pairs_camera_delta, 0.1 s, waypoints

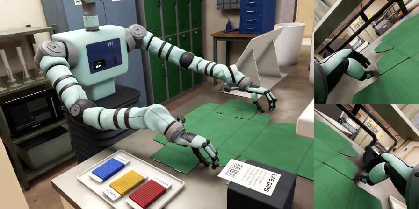R 149 167 691, 50 86 15, 55 -18 -81, 19, tips 13 25 104, 18 56 106, 3 57 105. L 429 20 966, 32 95 -1, -68 24 69, 19, tips 13 -25 104, 18 -57 106, 4 -57 105. Base. Camera 456, -9 -91 -39

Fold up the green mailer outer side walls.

R: position x=+1 y=+3 z=+2 rotation rx=+0.1 ry=-0.2 rz=+0.5 grip=+4 thumb thumb_x=-1 thumb_y=-4 thumb_z=+1 index index_x=+0 index_y=+0 index_z=+0 | L: position x=+0 y=+3 z=+0 rotation rx=+0.7 ry=-0.5 rz=+0.2 grip=+4 thumb thumb_x=+0 thumb_y=+4 thumb_z=+1 index index_x=+0 index_y=+0 index_z=+0 middle middle_x=+0 middle_y=+0 middle_z=+0 | base forward=+0 left=+1 turn_left=+0.0
